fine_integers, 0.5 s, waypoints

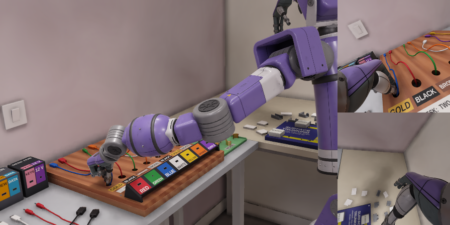R 561 -369 438, -44 18 -88, 83 -29 -47, 96, tips 15 -12 123, 21 106 124, 4 106 125, -13 107 122. L 377 657 56, 16 -16 -97, -94 -34 -10, 0, tips 11 -40 126, 16 -52 126, 7 -44 66, -10 -41 59. Base. Camera -763 1141 645, 80 -52 -29, -55 -83 -5
56101,-36877,43755,-22102,-15528,3679,9600,1496,-1205,12306,2111,10566,12424,396,10633,12532,-1254,10669,12162,37742,65710,5563,25099,-17852,3535,0,1127,-3981,12573,1650,-5193,12576,651,-4447,6613,-983,-4136,5911,0,0,0

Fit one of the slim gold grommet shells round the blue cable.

56156,-36850,43750,-22107,-15529,3688,9600,1492,-1200,12307,2113,10562,12425,393,10631,12533,-1256,10666,12164,37766,65771,5408,25256,-18050,4181,0,1501,-5173,12255,1768,-4398,12337,652,-4455,6613,-981,-4139,5903,0,3,-2
